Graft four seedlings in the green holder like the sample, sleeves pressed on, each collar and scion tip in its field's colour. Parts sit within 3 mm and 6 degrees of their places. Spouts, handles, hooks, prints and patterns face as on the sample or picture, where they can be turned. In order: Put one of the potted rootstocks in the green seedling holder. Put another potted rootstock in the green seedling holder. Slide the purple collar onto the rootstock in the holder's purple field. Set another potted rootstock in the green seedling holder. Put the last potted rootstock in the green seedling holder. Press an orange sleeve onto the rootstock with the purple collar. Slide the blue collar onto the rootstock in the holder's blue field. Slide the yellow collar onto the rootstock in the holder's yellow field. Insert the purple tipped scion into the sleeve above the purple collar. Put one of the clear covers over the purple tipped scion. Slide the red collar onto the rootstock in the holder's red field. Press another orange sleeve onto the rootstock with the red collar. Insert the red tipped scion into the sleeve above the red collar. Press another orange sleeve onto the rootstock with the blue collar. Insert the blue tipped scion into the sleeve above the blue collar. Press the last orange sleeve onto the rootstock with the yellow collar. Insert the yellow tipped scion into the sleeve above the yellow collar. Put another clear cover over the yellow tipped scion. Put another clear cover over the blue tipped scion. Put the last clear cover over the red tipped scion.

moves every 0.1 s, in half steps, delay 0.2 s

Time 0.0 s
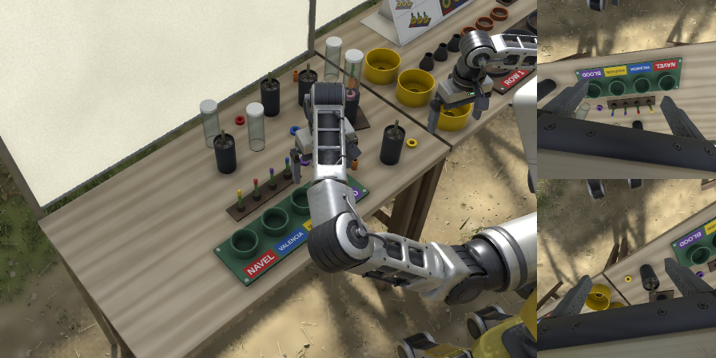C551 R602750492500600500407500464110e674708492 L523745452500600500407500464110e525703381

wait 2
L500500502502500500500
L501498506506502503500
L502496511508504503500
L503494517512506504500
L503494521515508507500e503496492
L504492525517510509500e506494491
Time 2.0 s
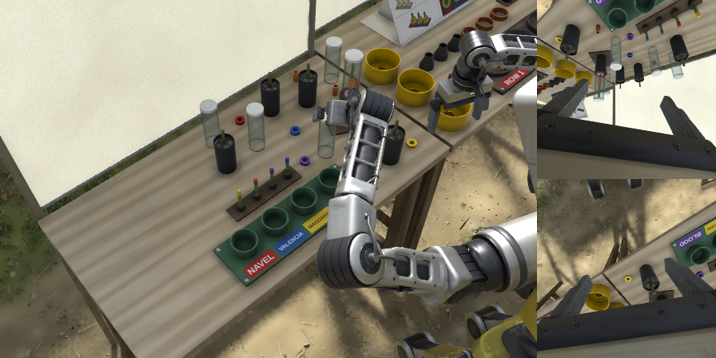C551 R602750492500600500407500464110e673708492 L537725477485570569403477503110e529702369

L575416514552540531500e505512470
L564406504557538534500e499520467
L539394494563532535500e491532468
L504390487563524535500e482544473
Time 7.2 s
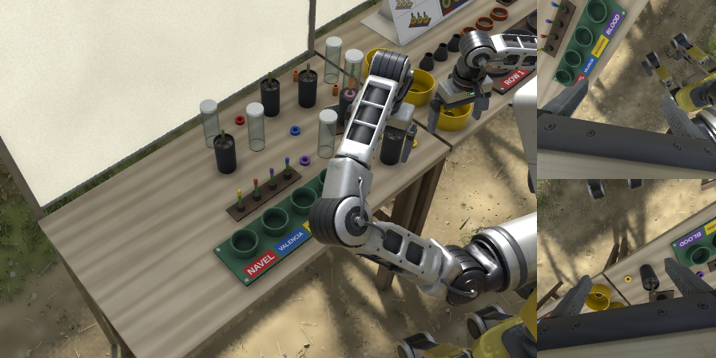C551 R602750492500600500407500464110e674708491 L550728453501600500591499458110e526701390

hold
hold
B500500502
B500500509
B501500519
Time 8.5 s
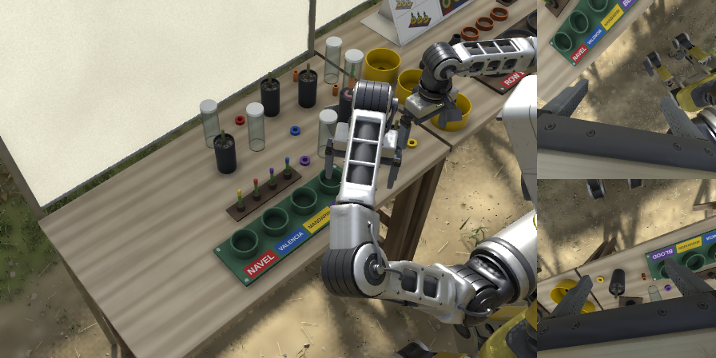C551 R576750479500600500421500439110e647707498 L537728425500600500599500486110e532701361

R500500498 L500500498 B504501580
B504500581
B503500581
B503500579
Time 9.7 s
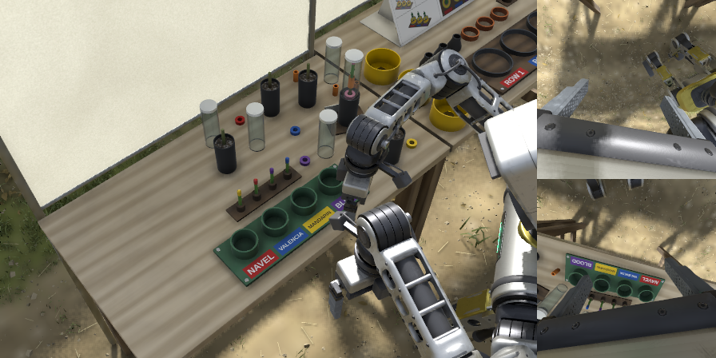C551 R539750430500600500470500405110e584707486 L538728365500600500589500545110e573701307

R502500502 B501500517
L498500502 B501500506
B506500494
B516500481
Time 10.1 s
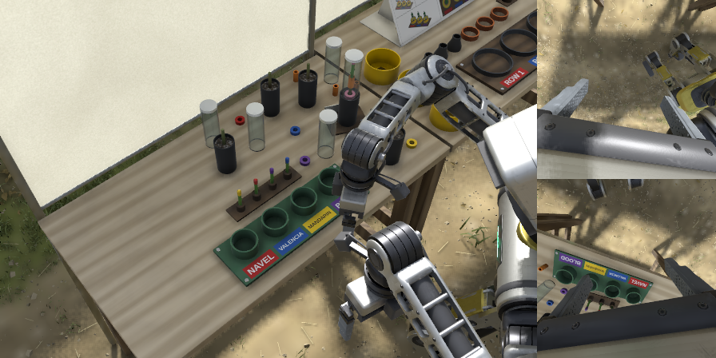C551 R538750425500600500476500403110e579708483 L540728359500600500587500550110e578701304

B529499467
R495502505 L493502503 B540498455
L495502505 B549498445
B557497437
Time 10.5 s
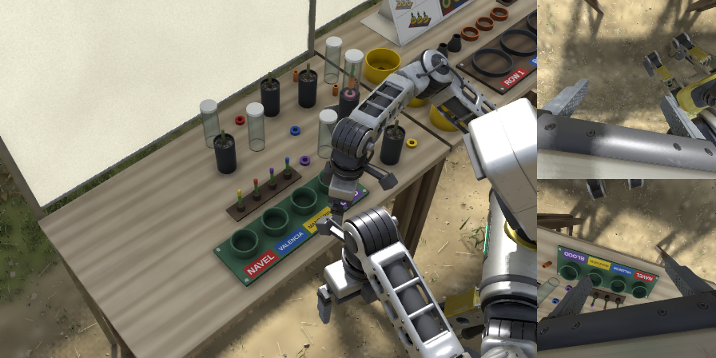C551 R530750437500600500467500406110e576708491 L526728371500600500591500542110e559701313

B562496430
B565495426
B566495425
R502500500 B564496426
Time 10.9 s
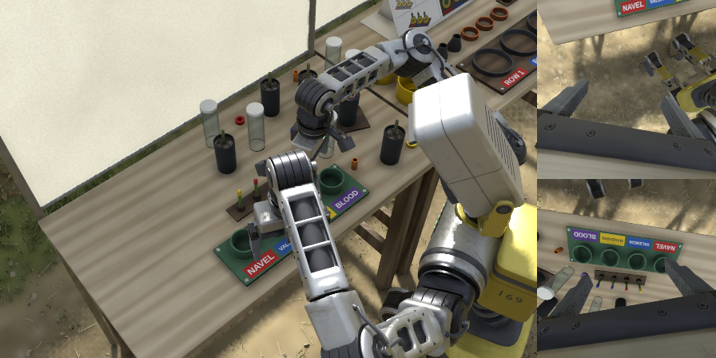C551 R513750471500600500446500416110e571708510 L494728408500600500598500520110e517701340

B561496430
B555497437
B547497446
B538498457
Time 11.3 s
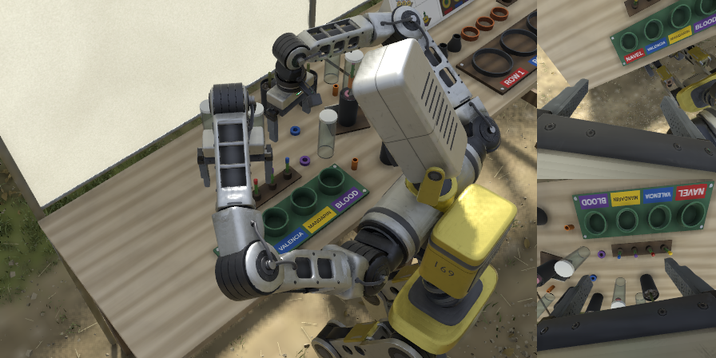C551 R505751500500600500432500427110e570708531 L476728442500600500600500502110e482701375

B527499469
L503498496 B516500482
R501498496
R501498496 L501498494
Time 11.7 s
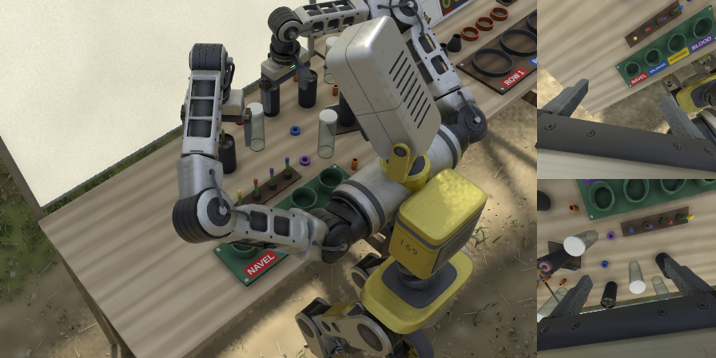C551 R504751517500600500425500434110e571708540 L468728462500600500600500492110e468701394

L501500496
hold
hold
hold
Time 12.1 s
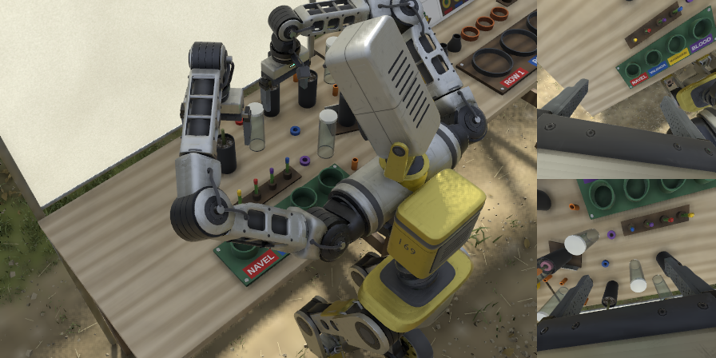C551 R504750516500600500425500434110e571708540 L469728461500600500600500492110e468701394

hold
R500504500 L500504500
R500516500e500514500 L500516500e500514500
R500532500e500532500 L500532500e500532500
R500542500e500542500 L500542500e500542500
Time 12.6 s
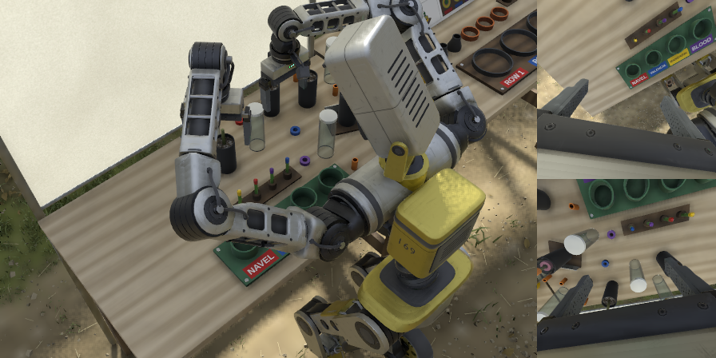C551 R504752516500600500425500434110e571709540 L469729461500600500600500492110e468702394

R500540500e500542500 L500540500e500542500
R500532500e500536498 L500532500e502536502
R500518500e500520498 L500518500
hold
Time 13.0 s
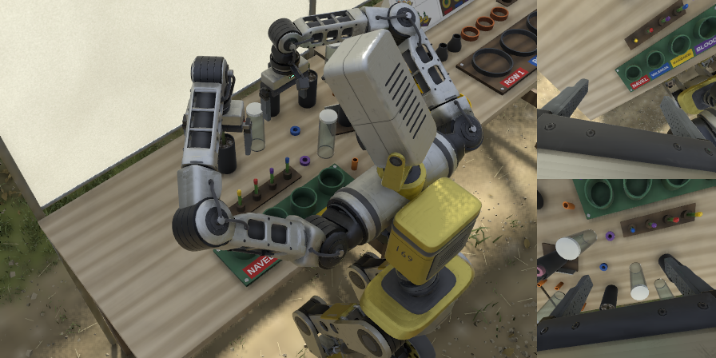C551 R504761516500600500425500434110e571717540 L468739461500600500600500492110e468711394

hold
hold
hold
R500498500 L500498500
R500488500e500488500 L500488500e500488500
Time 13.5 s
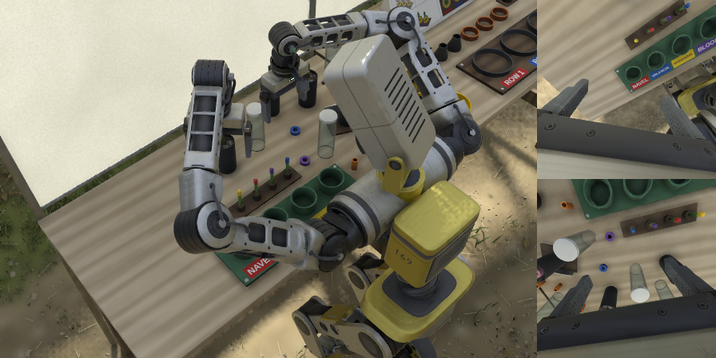C551 R504761516500600500425500434110e571718540 L469739461500600500600500492110e468711394

R500470500e500472500 L500472500e500470500
R500456500e500460500 L500456500e500458500
R500448500e500454498 L500446500e502454502
R500450500e500456498 L500450500e502454502
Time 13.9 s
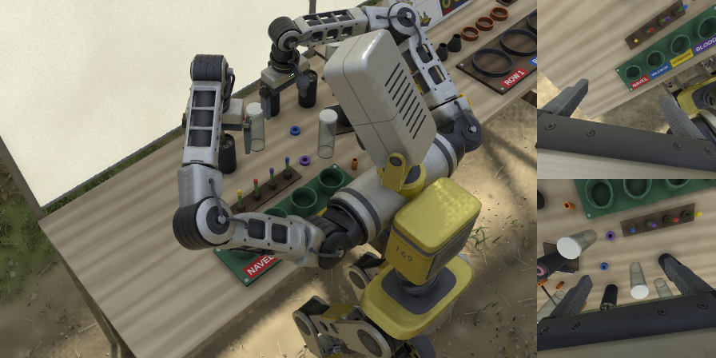C551 R504755516500600500425500434110e571713540 L469733461500600500600500492110e468706394

R500456500e500458500 L500456500e500458500
R500460500e500460500 L500460500e500458500
R500460500e500460500 L500462500e500460500
R500462500e500460500 L500462500e500460500
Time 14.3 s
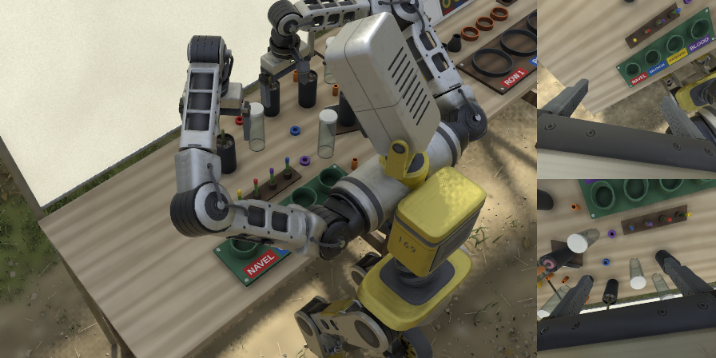C551 R504745516500600500425500434110e571703540 L468722461500600500600500492110e468696394

R500468500e500462502 L500468500e498462498
R500482500e501472504 L500482500e496474497
L500496500
hold
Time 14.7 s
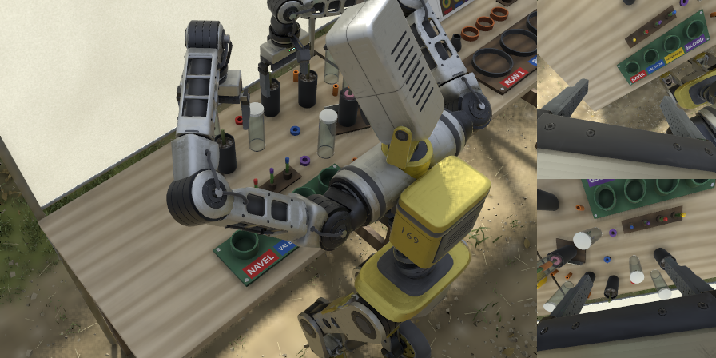C551 R504738516500600500425500434110e571696540 L469716461500600500600500492110e468689394

hold
hold
R506502499500502500500 L504506511502500500500
R514506500498504498500 L506514525
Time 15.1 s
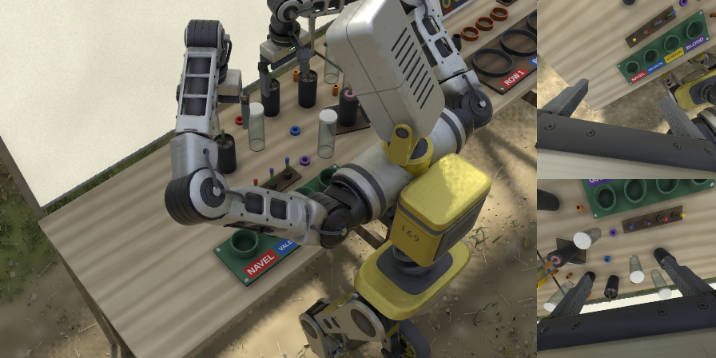C551 R504738516500600500425500434110e571696540 L469716461500600500600500492110e468689394

R526512502496508497500 L511524544504498499500
R534518504494512497500 L514534563508498499500
R546524503493516495500 L518544578510498500500
R554526503493518495500 L520548588512498500500e498490550
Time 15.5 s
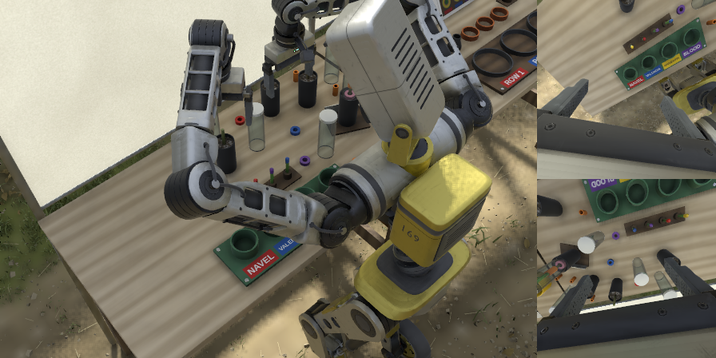C551 R509741517501600498421500438110e575696543 L471721470500600504600500493110e467688399

R562530504491520494500 L523550593514498498500e501490555
R568532503489522492495 L523550595514498498494e500492561
R568532503489522492500 L521550595512498500500
R566532503489522494486 L519550594512498500491
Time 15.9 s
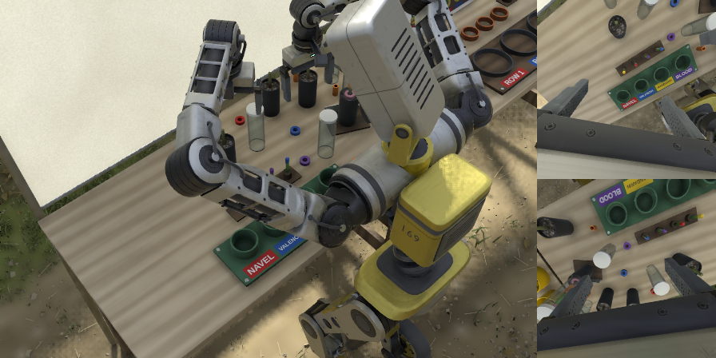C551 R522747517505599491413500451110e585699550 L475732489501599513600500494104e467686411

R566532503488522496500 L521550595512496500500
R569532501488524496477 L521548595514496500492
R569532501489522494500e573518514 L521548597514498498500
R566532503489522494495e573522510 L519548596512498498495
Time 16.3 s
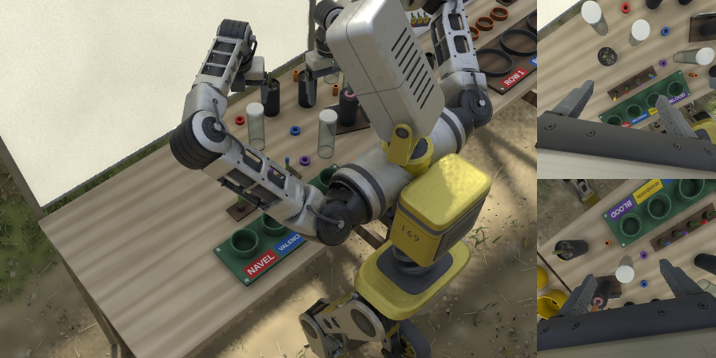C551 R536754518506598482406499467087e600705555 L480743509500598521600500497087e467687427

R564530502488522496500 L519548596512498500500
R566530503486522498500 L521546597512498502500e522518579
R566530503486522498500 L521546597512496500500e526520577
R566532503488522498500 L519546596512496500500
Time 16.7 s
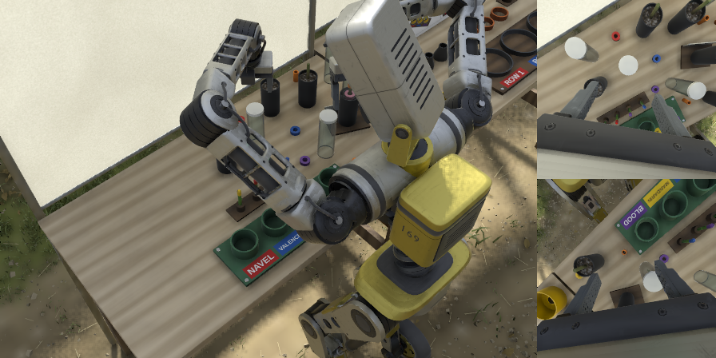C551 R551761518505596472402500483082e616711557 L484753530501596529600500498082e470691444

R564532502488522498500 L517546596512498500500
R564530502488524498500 L519546596510498500500
R562528504490522498500 L519546596510498502500
R556526503490520500500 L519544594512498502500
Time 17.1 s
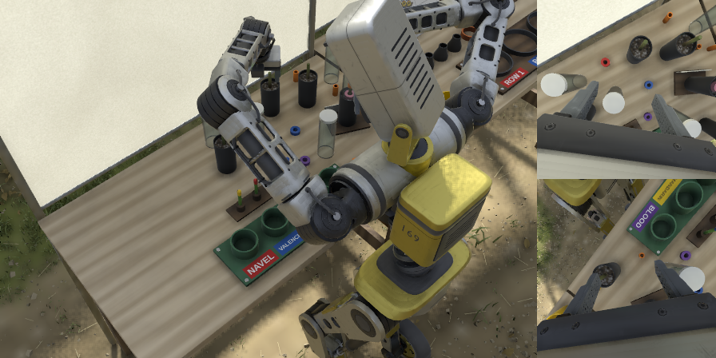C551 R565768519500593463400500500082e635721554 L488763550501593536600499500082e476699461

R546524503492516501500 L516538586510496502500
R536520502494512499500 L514532573508496501500
R526514502496508499500 L509524554506498501500
R518508503498506500500 L504516535506500501500
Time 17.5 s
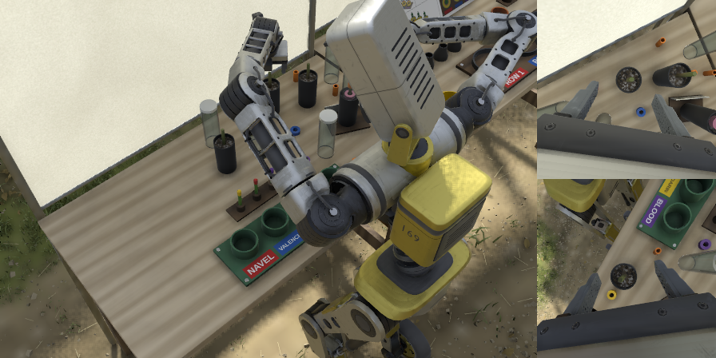C551 R575773520494590457401500513082e650730547 L492772568499591541600500502082e485711475

R508504501 L501506516
hold
hold
hold
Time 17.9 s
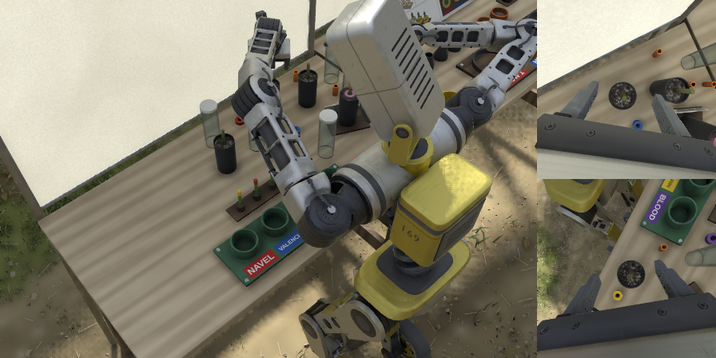C551 R577774520493590457401500515082e653732545 L493774573499590543600500502082e488715478

R498520500
R498544500
R498564500
R500574500
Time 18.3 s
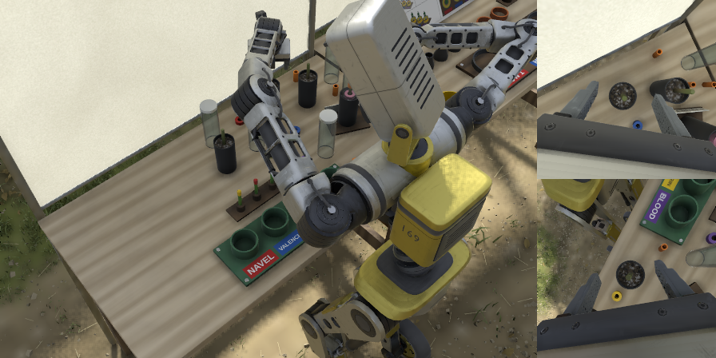C551 R577779520493590457401500515082e653733545 L493774573499590544600501502082e488715478

R500568500
R500552500
R500534500
R500520500
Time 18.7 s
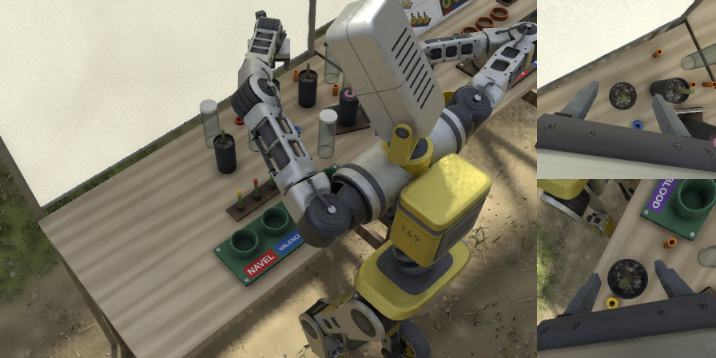C551 R577793520494590456401500515082e652735546 L493774573499590544600501502082e488715478

hold
hold
R500500500502500500472
hold
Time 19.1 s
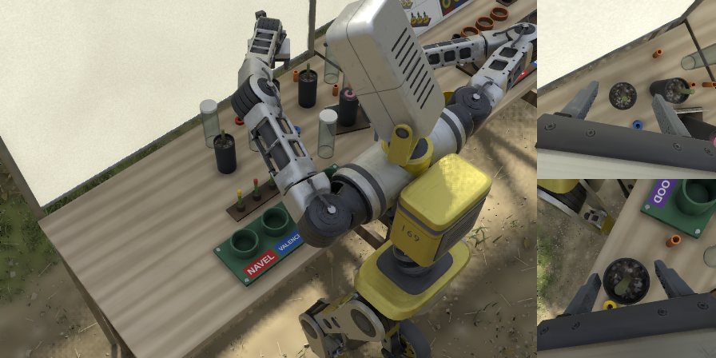C551 R577795520493590457401500515082e652735546 L493774573499590544600501502082e488715478

hold
hold
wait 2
R500488500
R498476500
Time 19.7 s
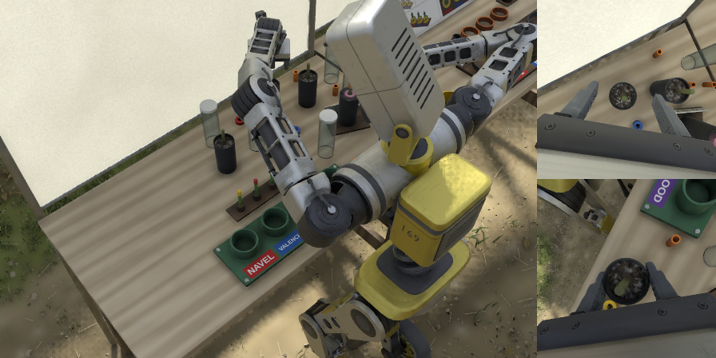C551 R577795520493590457401500515057e652735546 L493774573499590544600500502082e488715478

R492470497
R483466493
R466460484e464472524
R450458474
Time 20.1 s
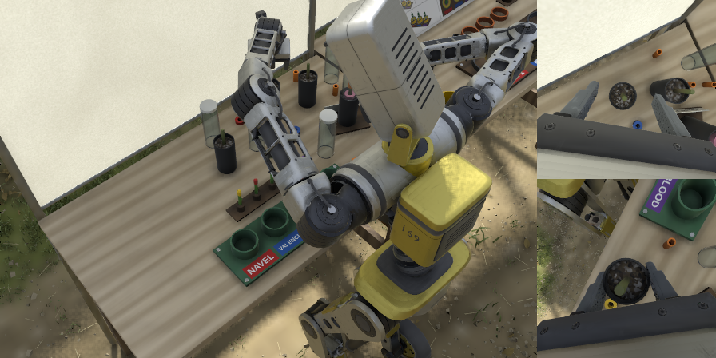C551 R575790519493590457401500515057e651734547 L493774573499590544600501502082e488715478

R433458465
R424460459
R418468454
R417478452e388454526
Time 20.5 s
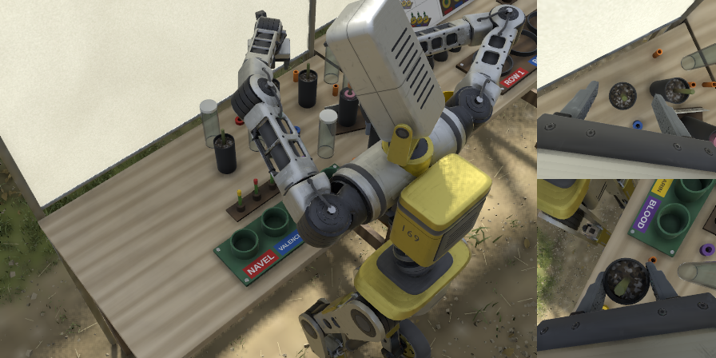C551 R562781512494590458401500515057e634725556 L493774573499590544600501502082e488715478

R417492448
R419504450
R428510456
R439510464
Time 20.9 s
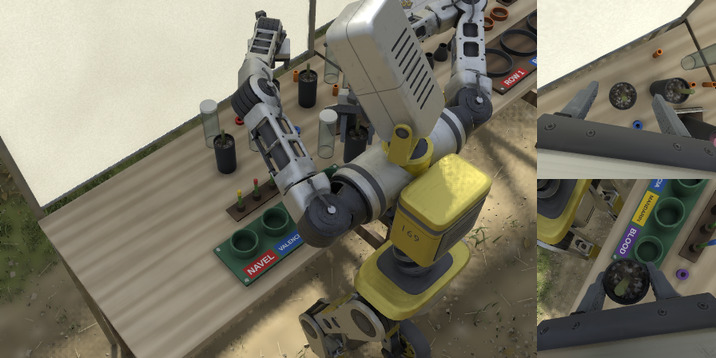C551 R545779501494590458401500515057e610717560 L493774573499590544600501502082e488715478

R456510473
R473508481e461494494
R487504492
R496500499
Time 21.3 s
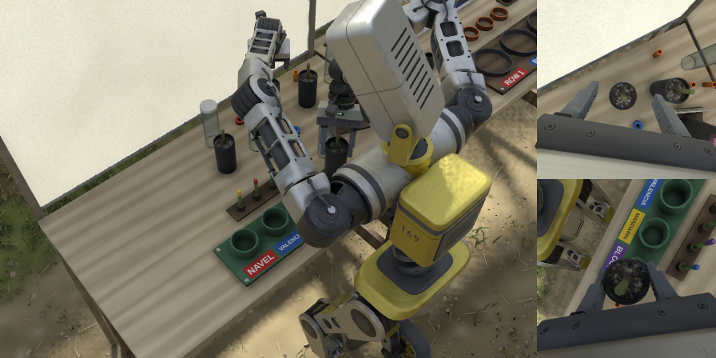C551 R535781494494590457401500515057e596716559 L493774573499590544600501502082e488715478

hold
hold
R500506500 L500522500
R498514500 L500546500
R498518500 L500568500
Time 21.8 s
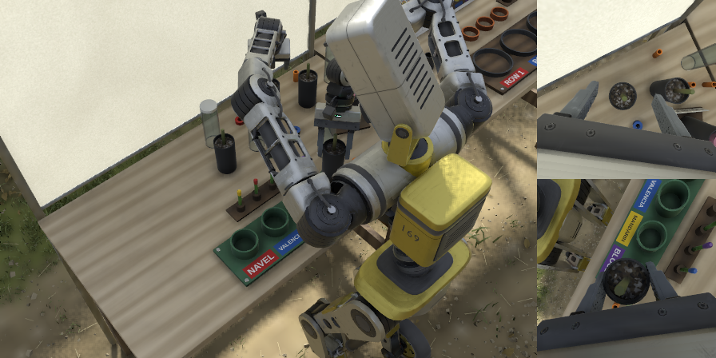C551 R534782494493590457401500515057e595716559 L493775573499590544600501502082e488716478

R500520502 L500574500
R500528502 L502568500
R500534500 L500554500
R500532500 L500536500
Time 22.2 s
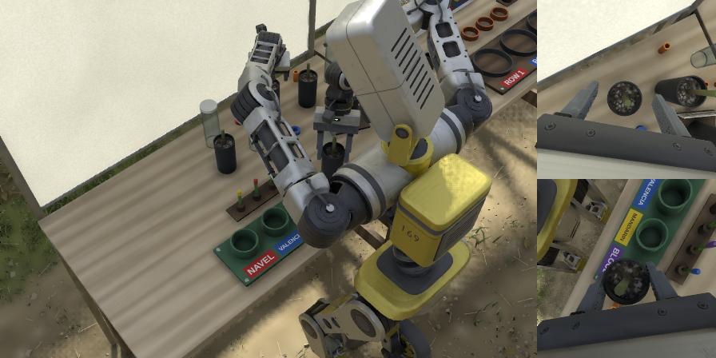C551 R534786494493590457401500515057e594719559 L493789573499590543600500502082e487723479

R500526500 L500520500500500500473
R500516500
R500510500
hold
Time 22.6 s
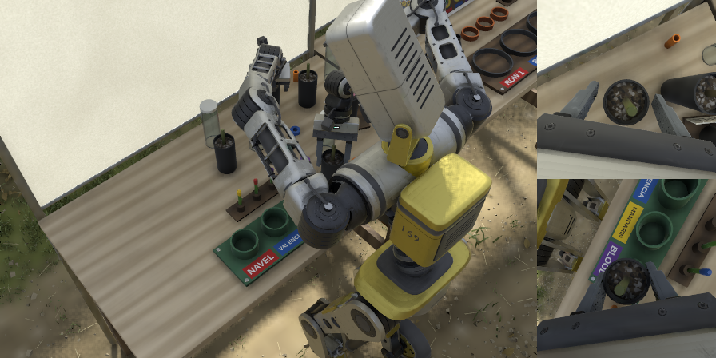C551 R534792494493590457401500515057e592721560 L493796573499590543600500502058e488726480

hold
L500500500500500500497
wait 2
R500502500500500500517 L500486500
L500472498
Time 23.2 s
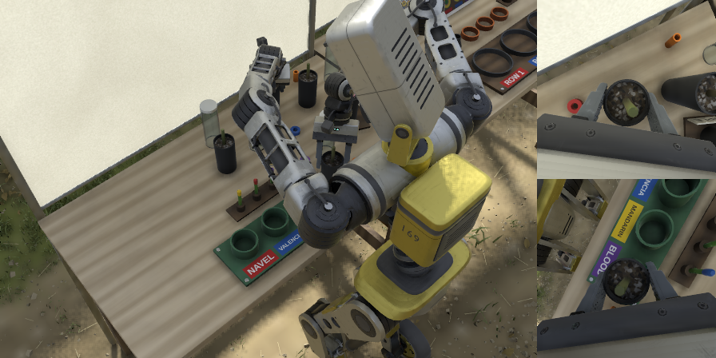C551 R534793494493590457401500515060e592722560 L493796573499590543600500502057e488726480

L505464493500506500500
R500500498 L513462484500514500500
L522452465500520500500e463462468
R500498500 L529442444500526498500e451448453
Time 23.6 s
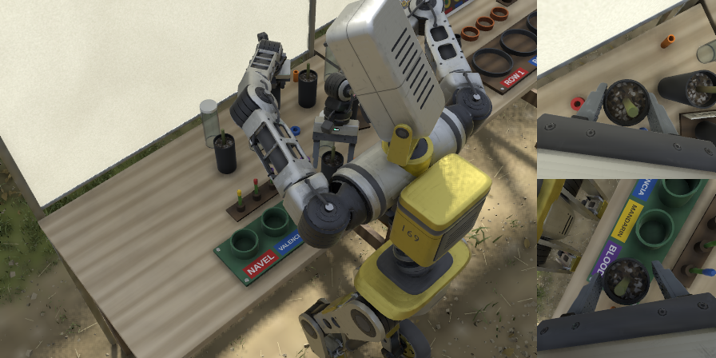C551 R534793494493590457401500515074e592722560 L494789571501590543600501497057e486721478

R500486500 L532434428500528498500
R500472500 L530432418500530500500
R502452500 L525436409500532500500
R500436500e515466494 L518444404498534500500
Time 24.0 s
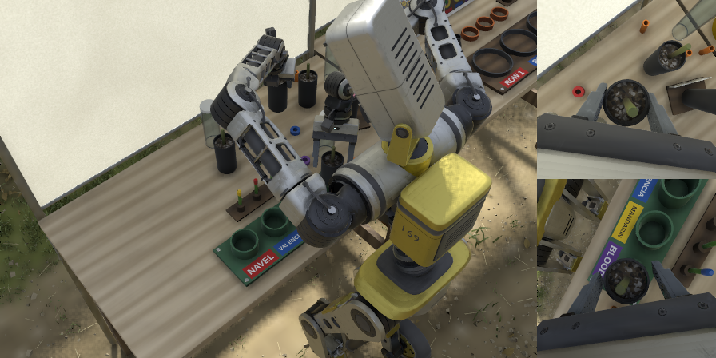C551 R534790494493590457401500515074e593721560 L501776557510590543597500477057e475709466

R500434498e513464492 L509452398498534500500
R500444500e511472494 L501460395500534500500
R497458506500504500500 L493470392500534500500
R494470513500506500500 L490480389498532498500
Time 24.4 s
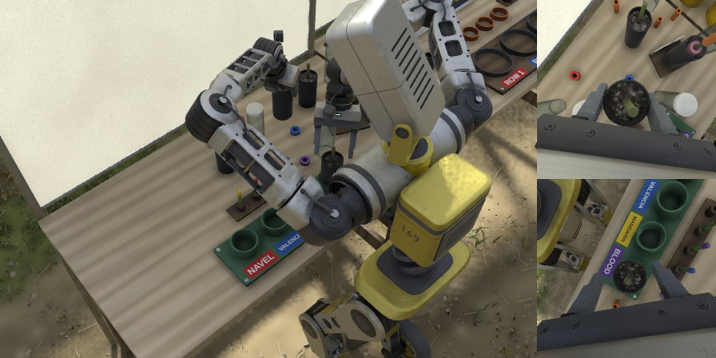C551 R534777494493590457401500515074e596714559 L503766536519590539589501454057e465702449

R490482535502512498500 L486492388498532500500
R485488556502520498500 L484500388498534500500
R479492580504528499500 L486510388498534500500e469528406
R476492595504532499500 L488518389498532500500e475532405
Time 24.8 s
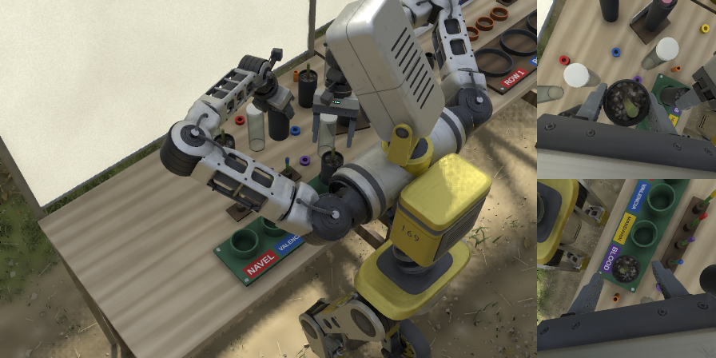C551 R532772501490591459403500524074e600713559 L500763512528590533575501434057e455705429

R475494603504534499500 L490526389498532500500e481538406
R474496607505536497505 L494532390498532500500e487542407
R474496607507536497500 L499540392498532500500e492546410
R477496606507536497506 L503546397498530498500e500548415
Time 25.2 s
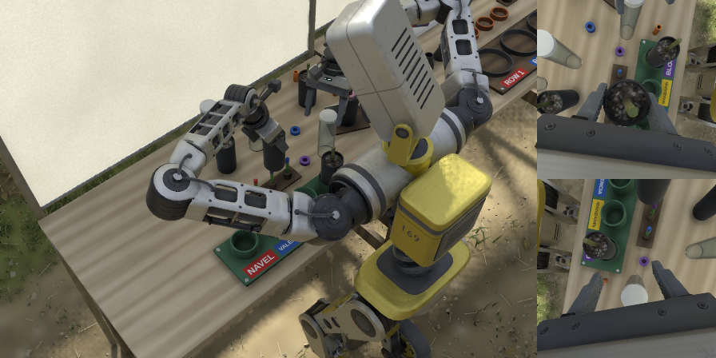C551 R526771523482592465412501548076e606714559 L498768489535590526558501418057e451713408

R479498604507536497500 L503548407498526498500e506546424
R479500602505536497500 L502544423498522500500
R482502598505536495500 L503536446498516500500
R486506595505536495500 L502524466500512500500
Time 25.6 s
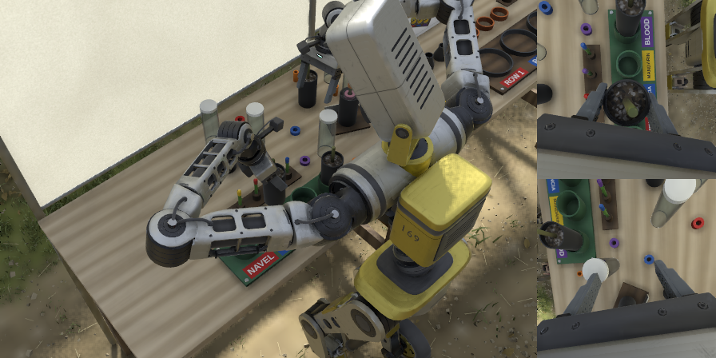C551 R522770546476594474428500570082e607714559 L499778469540590518541500409057e452723392

R491508594505536495500e488494498 L501512482
R495512592505534497500
R498512589504532499500
R501514579502528498500
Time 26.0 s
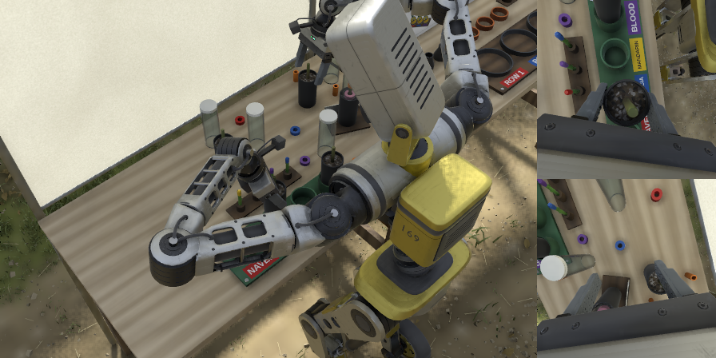C551 R519772566474595484449500586082e604714559 L499781464541590516536500407057e453726388

R503510557500520498500
R502506535500512500500
R501504516502506500500
hold
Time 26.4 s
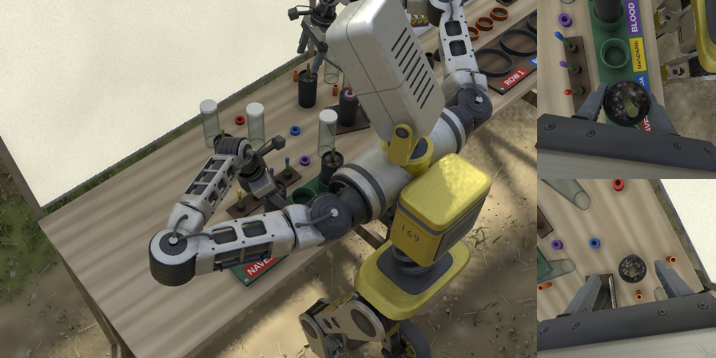C551 R520774579473595488463501593082e602716560 L499781464541590516536500407057e453726388

hold
hold
hold
hold
L498506500
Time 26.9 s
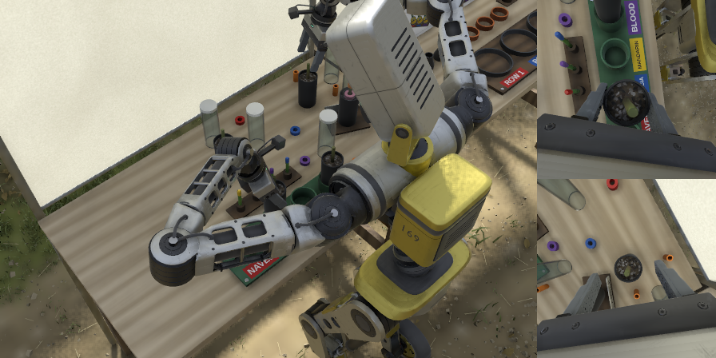C551 R520775580472596490464500593082e602716560 L499781464541590516536500407057e453726388

L498514502500500502500
L498520502
L500522500
L500528498
L500534500
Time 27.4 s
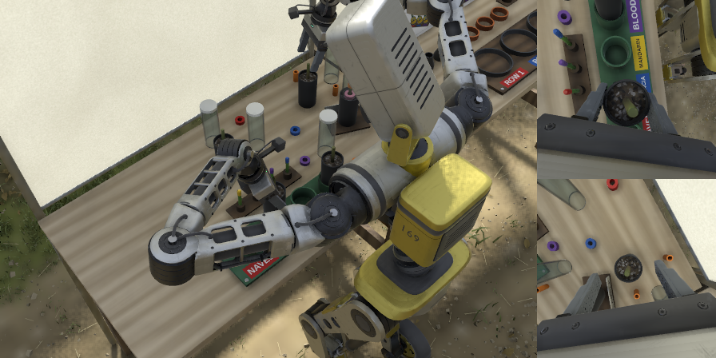C551 R520775580472596490464500593082e602716560 L499784465540590516536500407057e452726389

L500532500
L500526500
L500518500
L498510500
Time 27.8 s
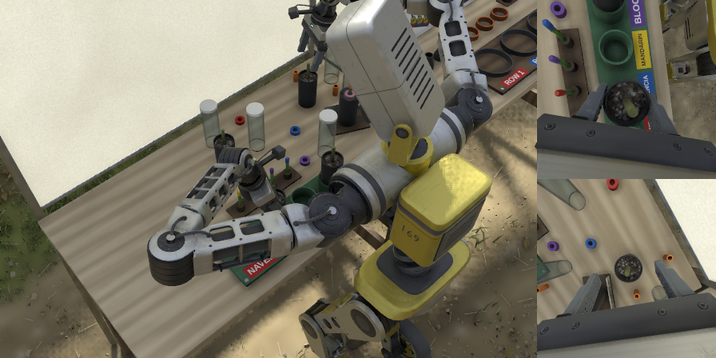C551 R520775580472596490464500593082e602716560 L499791465540590516536500407057e452729390

hold
hold
L500502500
hold
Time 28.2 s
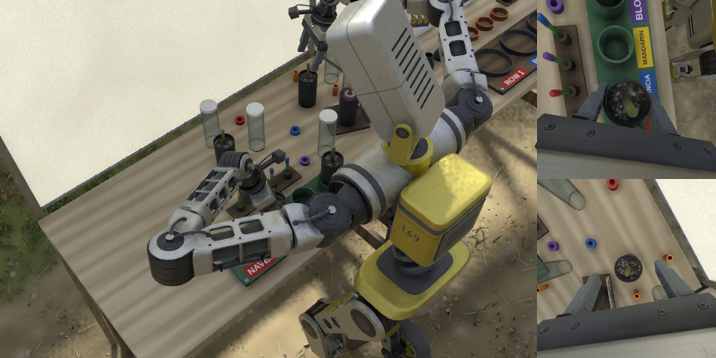C551 R520775579472596490464500593082e602716560 L499793465540590516536500407057e452729390

L500500500
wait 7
L500498500500500500517
L500500500
hold
hold
hold
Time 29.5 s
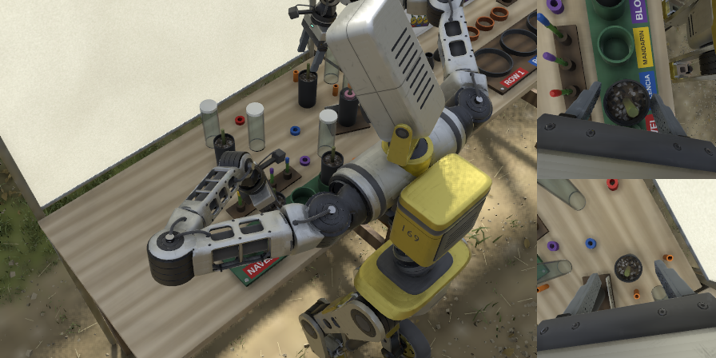C551 R520774579472596490464500593082e602716560 L499793465540590516536500407074e452729390

L500492500
L500482498
L500462498
L500442500
L502434500
